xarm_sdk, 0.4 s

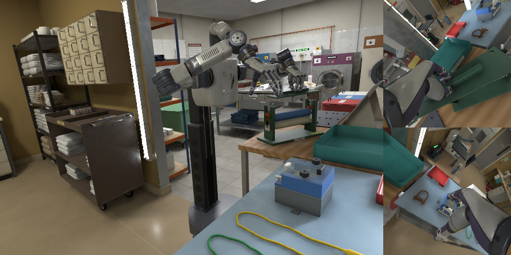R 518 -339 325, 0 0 -100, 100 0 0, 96, tips 15 -12 123, 21 106 124, 4 106 125, -13 107 122, -28 104 102. L 454 177 267, 0 -3 -100, -90 43 -2, 9, tips 15 -35 124, 24 -59 126, 6 -59 125, -10 -42 56, -22 -42 51. Base. Camera 912 -1178 444, -66 70 -26, 74 67 -8
right.set_servo_cartesian([518.3, -339.4, 324.7, -180.0, 0.1, 90.0])
right.set_gripper_position(850)
right.move_thumb(15.0, -12.0, 123.1)
right.move_index(21.1, 105.6, 124.2)
right.move_middle(4.0, 106.3, 125.3)
right.move_ring(-12.5, 106.7, 121.6)
right.move_little(-28.1, 104.4, 102.2)
left.set_servo_cartesian([453.8, 177.3, 266.8, -179.1, -1.5, -115.4])
left.set_gripper_position(79)
left.move_thumb(14.9, -34.8, 123.8)
left.move_index(24.4, -58.5, 126.0)
left.move_middle(5.6, -59.0, 125.1)
left.move_ring(-10.4, -42.1, 56.0)
left.move_little(-22.0, -42.1, 50.8)
base.move(0.0, 0.0, 0.0)

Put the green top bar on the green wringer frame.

right.set_servo_cartesian([517.6, -339.7, 324.6, -180.0, 0.0, 90.0])
right.move_thumb(14.9, -12.0, 123.1)
left.set_servo_cartesian([455.0, 129.5, 255.7, -178.5, -2.1, -117.8])
left.set_gripper_position(0)
left.move_thumb(23.3, -81.8, 92.5)
left.move_index(17.7, -29.9, 111.1)
left.move_middle(4.5, -34.7, 110.5)
left.move_ring(-10.6, -42.3, 55.9)
left.move_little(-21.3, -41.3, 51.3)
base.move(0.0, -0.2, 0.0)
